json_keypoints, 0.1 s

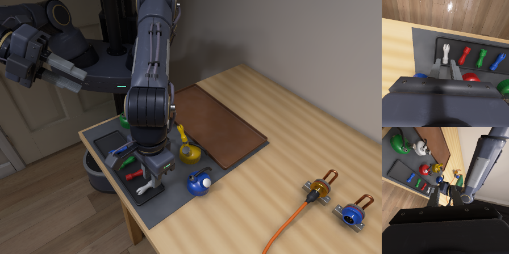R 556 79 235, 0 87 -50, -1 50 87, 28. L 655 241 34, 1 0 -100, -72 -69 -1, 24. Camera 986 299 545, -71 5 -70, -1 100 8
{"right": {"points": [555.6, -24.7, 295.2, 556.0, 67.3, 214.3, 555.5, 91.5, 256.4]}, "left": {"points": [653.3, 241.5, 154.5, 638.8, 226.1, 34.4, 670.3, 256.4, 34.6]}}

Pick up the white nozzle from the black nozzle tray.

{"right": {"points": [555.5, -24.6, 295.2, 555.9, 67.3, 214.4, 555.5, 91.5, 256.4]}, "left": {"points": [652.6, 241.2, 140.6, 638.0, 225.7, 20.5, 669.5, 256.0, 20.7]}}
